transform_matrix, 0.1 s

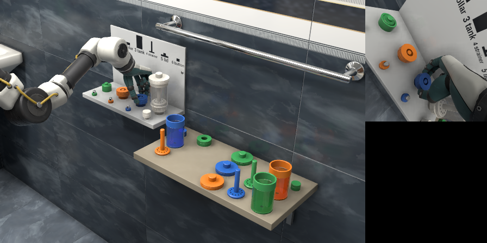R 557 -426 89, 3 -25 -97, 99 12 0, 39, tips 14 20 124, 24 74 125, 7 74 125, -10 41 61, -21 40 55. Base. Camera -695 -1192 760, 80 39 -46, 44 -90 2
matrix: -0.115 0.993 0.029 0.557 0.960 0.119 -0.252 -0.426 -0.254 -0.002 -0.967 0.089; gripper: 0.039; thumb: 0.014 0.020 0.124; index: 0.024 0.074 0.125; middle: 0.007 0.074 0.125; ring: -0.010 0.041 0.061; little: -0.021 0.040 0.055
base: 0.000 0.000 0.000

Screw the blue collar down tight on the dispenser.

matrix: 0.364 0.926 -0.102 0.558 0.894 -0.378 -0.241 -0.425 -0.262 -0.003 -0.965 0.089; gripper: 0.025; thumb: 0.016 0.033 0.121; index: 0.023 0.067 0.124; middle: 0.006 0.067 0.123; ring: -0.010 0.041 0.059; little: -0.021 0.040 0.054
